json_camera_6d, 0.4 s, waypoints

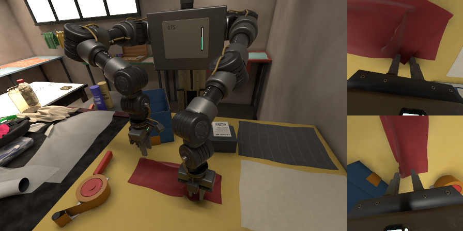R -107 135 644, 8 84 54, -29 54 -79, 30. L 79 272 563, 8 83 55, 92 15 -37, 26. Base. Camera 1366, -8 -84 -54
{"right": {"position": [-0.107, 0.135, 0.644], "rotation": [0.953, 0.092, -0.289, -0.292, 0.541, -0.789], "gripper": 0.030}, "left": {"position": [0.079, 0.272, 0.563], "rotation": [0.390, -0.533, 0.751, 0.917, 0.155, -0.367], "gripper": 0.026}, "base": [0.000, 0.000, 0.000]}

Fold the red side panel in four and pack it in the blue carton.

{"right": {"position": [-0.107, 0.135, 0.645], "rotation": [0.956, 0.089, -0.280, -0.283, 0.544, -0.790], "gripper": 0.030}, "left": {"position": [0.077, 0.279, 0.565], "rotation": [0.380, -0.532, 0.756, 0.921, 0.146, -0.360], "gripper": 0.026}, "base": [0.000, 0.000, 0.000]}
